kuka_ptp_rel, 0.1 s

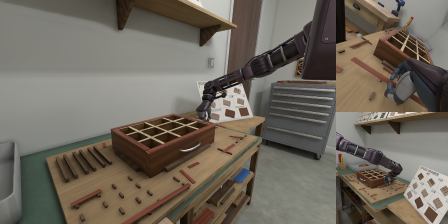R joints 65 39 -91 51 125 -71 -89, 498 -210 70, -18 0 -98, -2 100 0, 3, tips 15 26 90, 15 46 92, 6 37 53, -8 34 48, -18 34 43. Torso joints 732. Base. Camera 73 471 322, 71 -66 -25, -68 -73 0

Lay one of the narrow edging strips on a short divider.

PTP_REL {A1 1.62, A2 0.00, A3 0.05, A4 3.32, A5 -0.84, A6 0.31, A7 4.01}
GRIP(0.0)
